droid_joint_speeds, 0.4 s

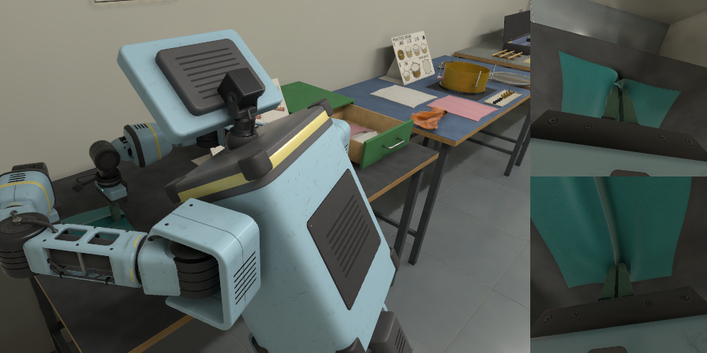R joints 120 5 -94 67 90 -85 -10, 581 8 18, 0 1 -100, 95 -32 0, 2. L joints 119 24 -92 65 89 -86 -67, 641 183 18, -1 0 -100, 95 -31 -1, 5. Torso joints 334. Base. Camera -260 659 749, 40 -76 -51, -88 -48 3

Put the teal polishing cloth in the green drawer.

[0.06, 0.01, 0.05, 0.02, 0.03, -0.07, 0.01, 0.98, 0.06, 0.01, 0.04, 0.02, 0.02, -0.08, 0.01, 0.99, 0.000, 0.000, 0.000, 0.000]
